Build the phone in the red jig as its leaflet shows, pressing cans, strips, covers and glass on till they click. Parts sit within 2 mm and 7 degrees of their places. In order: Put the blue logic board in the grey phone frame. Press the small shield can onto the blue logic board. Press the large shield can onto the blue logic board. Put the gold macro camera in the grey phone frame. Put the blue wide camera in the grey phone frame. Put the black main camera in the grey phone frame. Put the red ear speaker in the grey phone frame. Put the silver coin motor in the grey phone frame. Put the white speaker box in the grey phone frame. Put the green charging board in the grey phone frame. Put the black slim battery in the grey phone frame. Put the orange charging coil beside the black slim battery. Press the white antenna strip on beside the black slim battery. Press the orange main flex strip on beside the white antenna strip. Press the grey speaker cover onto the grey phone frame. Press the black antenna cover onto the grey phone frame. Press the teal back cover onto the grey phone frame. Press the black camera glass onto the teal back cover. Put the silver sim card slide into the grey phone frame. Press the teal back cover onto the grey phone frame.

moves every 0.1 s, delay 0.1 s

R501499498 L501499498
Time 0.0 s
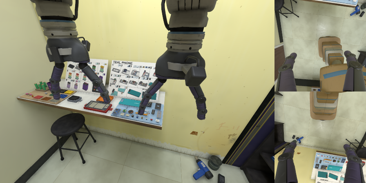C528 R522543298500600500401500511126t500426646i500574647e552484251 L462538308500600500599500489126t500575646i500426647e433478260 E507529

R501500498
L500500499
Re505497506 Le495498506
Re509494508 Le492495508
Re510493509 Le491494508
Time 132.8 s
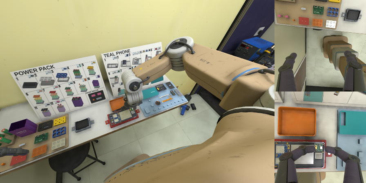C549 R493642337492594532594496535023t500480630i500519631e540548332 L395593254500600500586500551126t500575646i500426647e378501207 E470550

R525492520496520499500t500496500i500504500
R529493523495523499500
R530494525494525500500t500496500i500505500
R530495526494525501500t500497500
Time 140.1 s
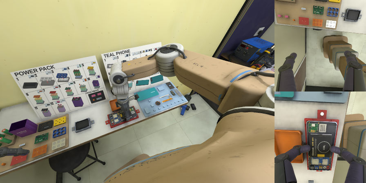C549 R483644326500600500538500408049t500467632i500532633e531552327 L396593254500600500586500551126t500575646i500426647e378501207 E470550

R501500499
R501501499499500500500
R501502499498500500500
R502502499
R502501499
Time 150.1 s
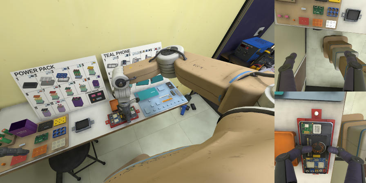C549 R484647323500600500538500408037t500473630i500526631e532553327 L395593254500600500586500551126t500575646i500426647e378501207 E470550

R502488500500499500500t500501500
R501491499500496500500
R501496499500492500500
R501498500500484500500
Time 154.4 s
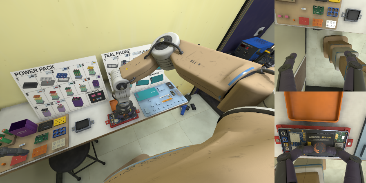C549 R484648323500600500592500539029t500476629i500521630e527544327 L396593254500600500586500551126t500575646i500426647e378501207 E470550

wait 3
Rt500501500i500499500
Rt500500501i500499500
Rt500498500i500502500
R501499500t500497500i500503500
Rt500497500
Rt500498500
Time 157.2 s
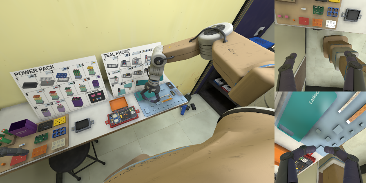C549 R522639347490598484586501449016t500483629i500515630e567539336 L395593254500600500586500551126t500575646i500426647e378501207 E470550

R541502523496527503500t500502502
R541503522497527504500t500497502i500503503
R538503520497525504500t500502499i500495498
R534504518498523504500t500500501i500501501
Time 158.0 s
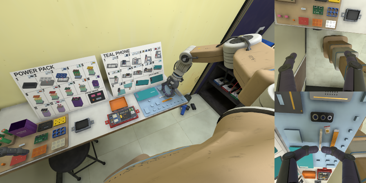C549 R549644363471595488539500408006t500487629i500510630e589545330 L395593254500600500586500551126t500575646i500426647e377501207 E470550

hold
hold
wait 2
R499498498
hold
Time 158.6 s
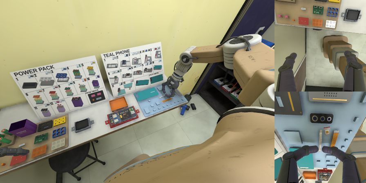C549 R549644363472595488538500408008t500487630i500512630e589545330 L395593254500600500586500551126t500575646i500426647e377501207 E470550

R499498498
hold
hold
hold
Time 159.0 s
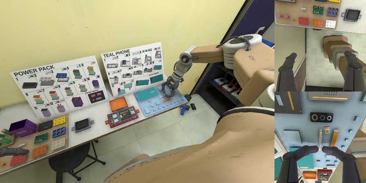C549 R548644363472595488538500408008t500487630i500512630e589545330 L395593254500600500586500551126t500575646i500426647e377501207 E470550

R500504499
R500509498
R500509498
R500506499
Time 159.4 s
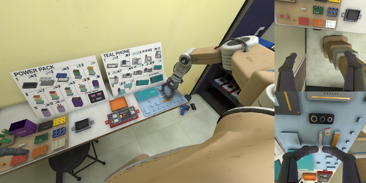C549 R548647363472595488538500408008t500487630i500512630e588546330 L395593254500600500586500551126t500575646i500426647e377501207 E470550

R500502499
hold
hold
Rt500505500i500495500
hold
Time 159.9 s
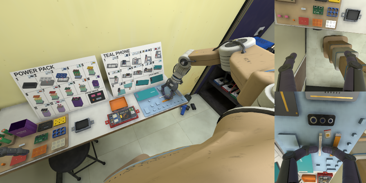C549 R548649363472595488538500408008t500487630i500512630e587548330 L395593254500600500586500551126t500575646i500426647e377501207 E470550

Rt500505500i500495500
Rt500504500i500495500
Rt500501499i500497498
Ri500496497
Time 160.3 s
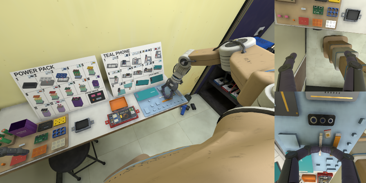C549 R548648363472595488538500408000t500492631i500509632e587548330 L395593254500600500586500551126t500575646i500426647e377501207 E470550

hold
hold
Ri500497498
hold
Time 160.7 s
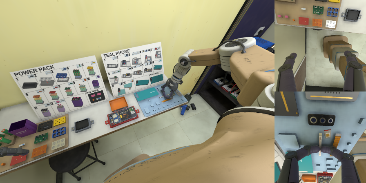C549 R548648363472595488538500408000t500491630i500508631e587548330 L395593254500600500586500551126t500575646i500426647e377501207 E470550

hold
R500494499
R498489498
R492486495
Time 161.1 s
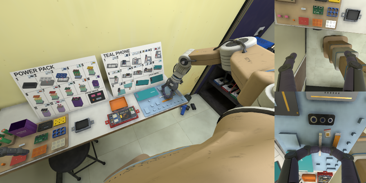C549 R548647363472595488538500408000t500491630i500508631e588547330 L395593254500600500586500551126t500575646i500426647e377501207 E470550

R483486490
R467488482
R452490474
R445492471
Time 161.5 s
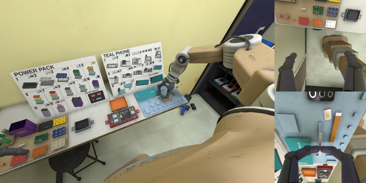C549 R537642357472595489538500408000t500491630i500508631e588545330 L395593254500600500586500551126t500575646i500426647e377501207 E470550

R445493471e475501508
R444495470e468502509
R444497470e463505508
R443499469
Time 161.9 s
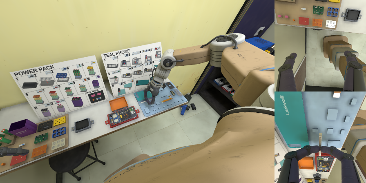C549 R513640345472595488538500408000t500491630i500508631e578546333 L395593254500600500586500551126t500575646i500426647e378501207 E470550

R443500470
R448502472
R454504475
R467506481
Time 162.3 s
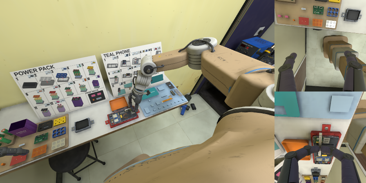C549 R492641333472595488538500408000t500491630i500508631e559549335 L395593254500600500586500551126t500575646i500426647e378501207 E470550

R480508488
R492505495
hold
hold
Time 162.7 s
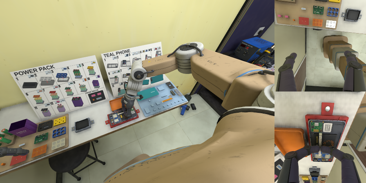C549 R481644328472595488538500408000t500491630i500508631e550553333 L396593254500600500586500551126t500575646i500426647e378501207 E470550

R501499499
hold
R501500499501500501500
R502502499502500501500
R502502499503501501500
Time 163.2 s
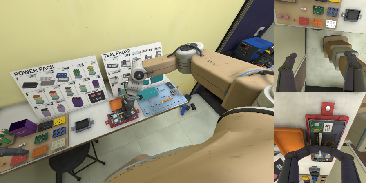C549 R481645328471595489538501408000t500491630i500508631e550553333 L395593254500600500586500551126t500575646i500426647e378501207 E470550

R501502499
R501501498501500501500
hold
hold
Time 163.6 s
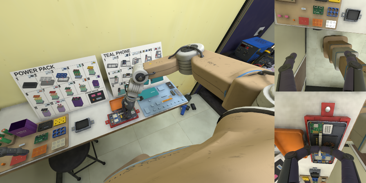C549 R481646328470595492538504407000t500491630i500508631e551554333 L395593254500600500586500551126t500575646i500426647e378501207 E470550

Rt500502498i500498499
hold
hold
R501499500
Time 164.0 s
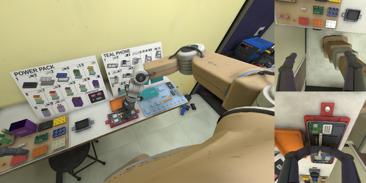C549 R481646328470595492538504407000t500491630i500508631e551554333 L395593254500600500586500551126t500575646i500426647e378501207 E470550

R502499500
hold
hold
hold
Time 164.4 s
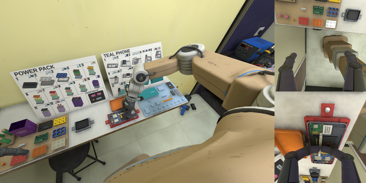C549 R481646328470595492538504407001t500491630i500508631e551554333 L395593254500600500586500551126t500575646i500426647e378501207 E470550

Rt500501499i500499499
Rt500501500i500499500
Rt500498500i500502500
Rt500496500i500504500
hold
Rt500498500
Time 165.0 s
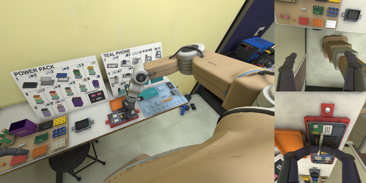C549 R481646328470595492538504407006t500488630i500510631e551554333 L395593254500600500586500551126t500575646i500426647e378501207 E470550

hold
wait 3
R501499500498505499500
R501500500497509499500
R501500500498507499500
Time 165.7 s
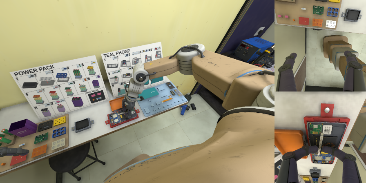C549 R481646328470595492535503406008t500487630i500512631e551554333 L395593254500600500586500551126t500575646i500426647e378501207 E470550

R501499499499503500500
hold
hold
Rt500505500i500495500
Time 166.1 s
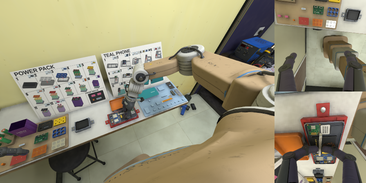C549 R481646328470595491529500404008t500487630i500512631e551555333 L395593254500600500586500551126t500575646i500426647e378501207 E470550

R501499500
Rt500505500i500495500
Rt500504500i500495500
Rt500500499i500497498
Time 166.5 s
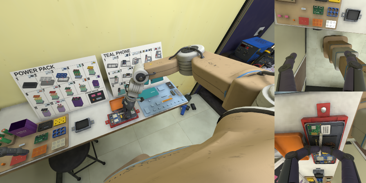C549 R481646328470595491529500404000t500491630i500508631e551555333 L395593254500600500586500551126t500575646i500426647e378501207 E470550

Rt500501498i500496497
hold
Rt500503499i500496498
hold
hold
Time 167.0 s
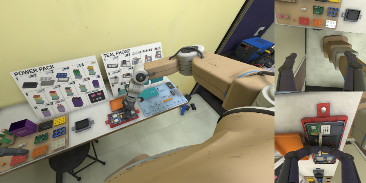C549 R481646328470595491529500404000t500491630i500508631e551555333 L395593254500600500586500551126t500575646i500426647e378501207 E470550

R501498499
R501497499500499500500
R500496499500494500500
R500496499500490500500
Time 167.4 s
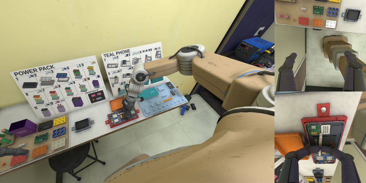C549 R481646328470595491531500405000t500491630i500508631e551555333 L395593254500600500586500551126t500575646i500426647e378501207 E470550

R501498500500493500500
R501499500
hold
hold
hold
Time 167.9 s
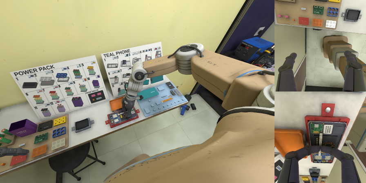C549 R481646328471595488538500408000t500491630i500508631e550554333 L395593254500600500586500551126t500575646i500426647e378501207 E470550

R501499499500499500500
R502500499501499501500
hold
R501500499
hold
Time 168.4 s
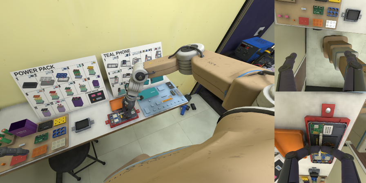C549 R482646328471595489539501408000t500491630i500508631e551554333 L395593254500600500586500551126t500575646i500426647e378501207 E470550

hold
R501499499
hold
Rt500502498i500497498
Rt500501499i500499499
Rt500499500i500501500
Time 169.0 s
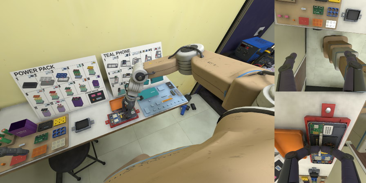C549 R481646328471595489539501408000t500491630i500508631e551554333 L395593254500600500586500551126t500575646i500426647e378501207 E470550

Rt500497500i500504500
Rt500496500
Ri500504500
Ri500502500
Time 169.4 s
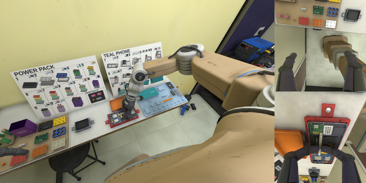C549 R481646328471595489539501408006t500489630i500511631e551554333 L395593254500600500586500551126t500575646i500426647e378501207 E470550

hold
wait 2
R501496500t500501500i500499499
R501494500500499500500
R501495500501494499500t500503499i500495498
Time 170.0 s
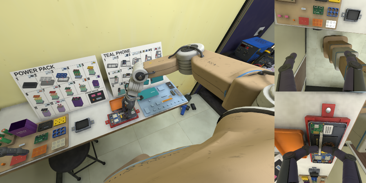C549 R481645328471595489539501408008t500488630i500512631e551554333 L395593254500600500586500551126t500575646i500426647e378501207 E470550

R500497499503488496500t500500499i500499500
R499498499505479492500t500503498i500496498e468487496
R499499500508470489500t500499500i500500501
R499498500511465488500t500502499i500496498
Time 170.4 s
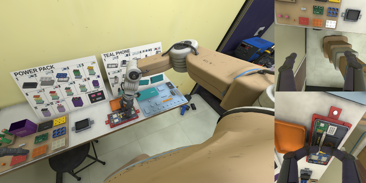C549 R481645328482598488561502421003t500490629i500509629e544551332 L395593254500600500586500551126t500575646i500426647e378501207 E470550

R499498499513463489500t500500501i500501501
R500498500514463491500t500500501
R501498499516462493500
R502499498517462495500
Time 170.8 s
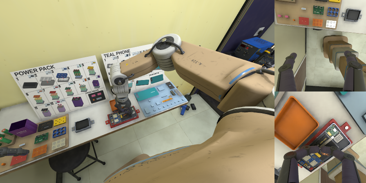C549 R481645329500600503594501467003t500490630i500509630e528545327 L396593254500600500586500551126t500575646i500426647e378501207 E470550

R502499499516463498500
R502499499515466500500
R502499499514469502500e503499502
R501499499510477502500
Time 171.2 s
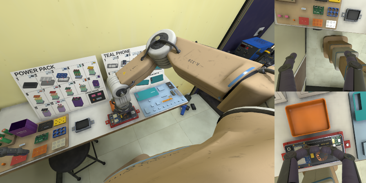C549 R481645329494596526598501521003t500490630i500510630e523541325 L396593254500600500586500551126t500575646i500426647e378501207 E470550

R502499499506486502500e508505504
hold
hold
R501499500500500500500
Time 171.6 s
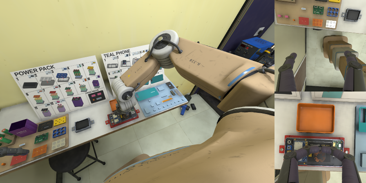C549 R481645329487594532592500539003t500490630i500510630e525542327 L395593254500600500586500551126t500575646i500426647e378501207 E470550

hold
hold
R502501499
R502503499
R501505500
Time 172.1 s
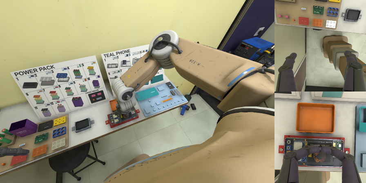C549 R481646329487594532592500539003t500490630i500510630e525542326 L395593254500600500586500551126t500575646i500426647e378501207 E470550

R501505500
hold
R502500499t500496501i500504501
R502494499t500495501
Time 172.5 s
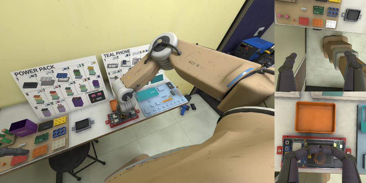C549 R481647330487594532592500539003t500490629i500510630e525544326 L395593254500600500586500551126t500575646i500426647e378501207 E470550

R501487499i500505501
R501489499i500502501
Rt500501500
Rt500501500i500499500
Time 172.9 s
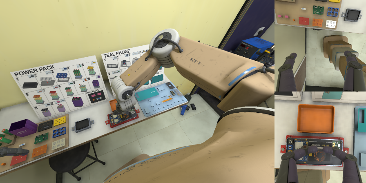C549 R481644329487594532592500539012t500485630i500514631e526541327 L395593254500600500586500551126t500575646i500426647e378501207 E470550

hold
R502498500500501500500
R506495502499503500500
R512491504497507499500
R523491508494514499500
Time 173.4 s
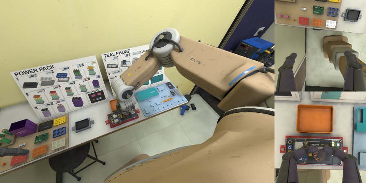C549 R482643330487594531593500537010t500486630i500513631e526541327 L396593254500600500586500551126t500575646i500426647e378501207 E470550

R533493511492520498500
R537494513490523498500
R539494514489524499500t500499500i500501500
R539495514489524500500
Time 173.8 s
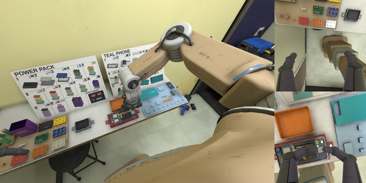C549 R495640334497597522599501510010t500486630i500513631e536538332 L396593254500600500586500551126t500575646i500426647e378501207 E470550

R539496514490525501500
R540497514490525502500
R540499513490524503500
R540500514490524504500
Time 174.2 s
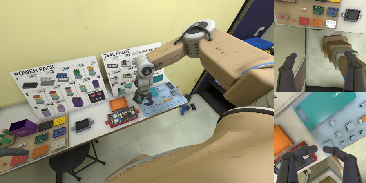C549 R512639340501600507596501473012t500485630i500514631e555537336 L395593254500600500586500551126t500575646i500426647e378501207 E470550

R539500514490524504500t500499500i500501500
R539501513491524505500
R540502513492524506500
R540502512493523507500
